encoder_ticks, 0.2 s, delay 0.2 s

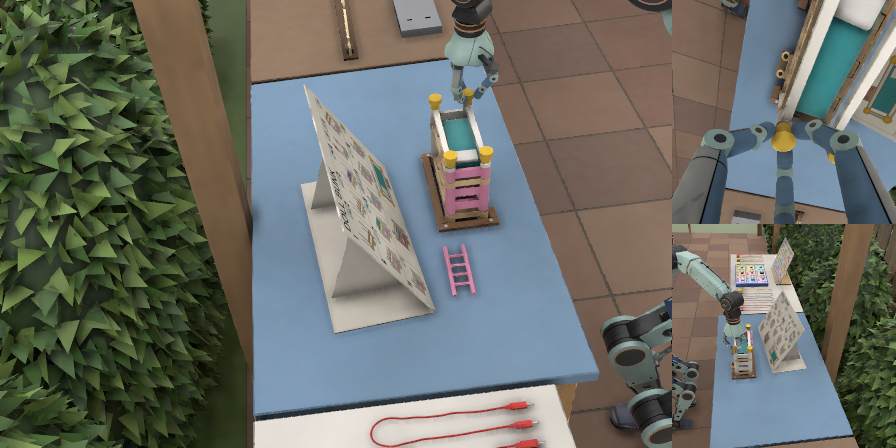R joints 40 31 75 7 66 -31, 435 -369 185, 0 0 -100, 98 -21 0, 21, tips 0 -19 146, 15 9 146, -16 10 146. Torso joints 196. Base. Camera 720 925 1164, 1 -70 -71, -99 8 -10
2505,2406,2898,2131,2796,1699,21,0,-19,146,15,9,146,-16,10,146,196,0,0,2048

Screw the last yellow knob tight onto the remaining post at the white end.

2508,2407,2899,2135,2794,2312,6,0,-8,141,2,2,139,-4,0,139,196,0,0,2048
